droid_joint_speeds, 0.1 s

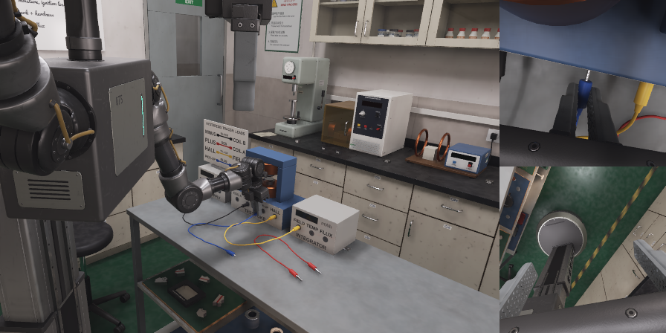R joints -11 147 45 110 -83 58 144, 378 -326 657, 0 0 -100, 0 -100 0, 110. L joints 12 11 36 86 20 -91 -11, 429 589 58, 15 14 -98, 73 -69 1, 12. Torso joints 911. Base. Camera 387 -745 709, 0 95 -32, 100 1 4

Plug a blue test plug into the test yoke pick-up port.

[-0.01, 0.01, 0.00, -0.01, 0.00, 0.00, 0.01, 0.00, 0.08, 0.04, 0.00, -0.14, -0.02, 0.10, 0.00, 1.00, 0.000, 0.000, 0.000, 0.00]
